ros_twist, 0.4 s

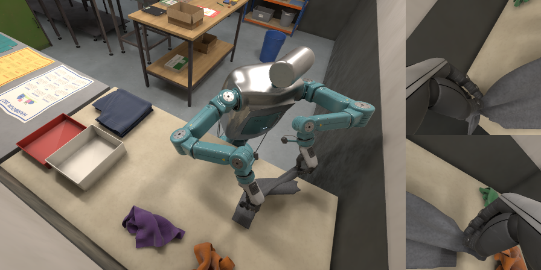R 582 -299 936, 2 0 -100, 97 24 2, 0, tips 15 41 123, 20 56 125, 5 56 124. L 510 -10 937, 1 1 -100, -97 -24 -2, 0, tips 16 -44 123, 22 -56 125, 3 -51 123. Base. Camera 752 -605 1684, -57 24 -79, 30 95 7

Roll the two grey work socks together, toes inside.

right_twist: {linear: {x: -0.046, y: -0.027, z: 0.001}, angular: {x: 0.00, y: 0.00, z: 0.00}}
right_gripper: {position: 0.000}
right_thumb: {thumb_x: 0.000, thumb_y: 0.000, thumb_z: 0.000}
right_index: {index_x: 0.000, index_y: 0.000, index_z: 0.000}
right_middle: {middle_x: 0.000, middle_y: 0.000, middle_z: 0.000}
left_twist: {linear: {x: -0.042, y: -0.026, z: 0.001}, angular: {x: -0.01, y: 0.01, z: -0.01}}
left_gripper: {position: 0.000}
left_thumb: {thumb_x: 0.000, thumb_y: 0.000, thumb_z: 0.000}
left_index: {index_x: 0.000, index_y: 0.000, index_z: 0.000}
left_middle: {middle_x: 0.000, middle_y: 0.000, middle_z: 0.000}
cmd_vel: {linear: {x: 0.000, y: 0.000}, angular: {z: 0.000}}
